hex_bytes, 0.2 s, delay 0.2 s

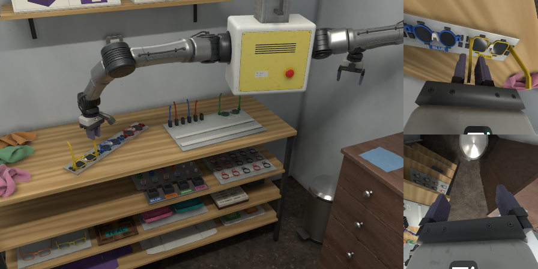R 746 713 1749, 0 100 0, 89 0 -45, 94. L -469 835 1402, -3 100 2, -52 0 -86, 21. Base. Camera 959, 0 51 86, 100 0 0

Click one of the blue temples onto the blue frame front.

8008008008008008000009316F07787ED815874C6E800800800
